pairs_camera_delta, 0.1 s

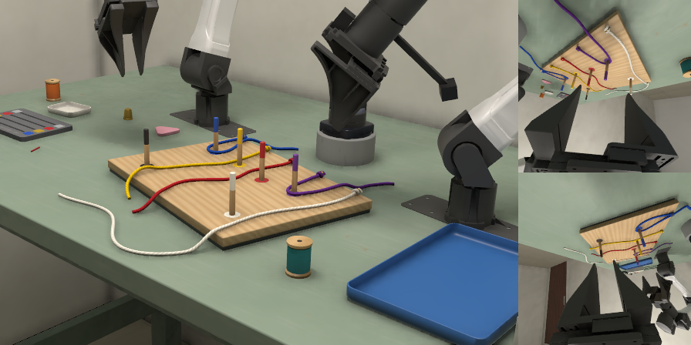R -210 -171 1301, 28 92 -27, 89 -14 43, 28. L 117 -79 1087, -59 70 39, -21 33 -92, 75. Camera 433, 2 -94 -34

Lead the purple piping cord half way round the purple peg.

R: position x=+0 y=+0 z=+0 rotation rx=+0.0 ry=+0.0 rz=+0.0 | L: position x=-9 y=+6 z=-45 rotation rx=-0.2 ry=+0.3 rz=+1.1
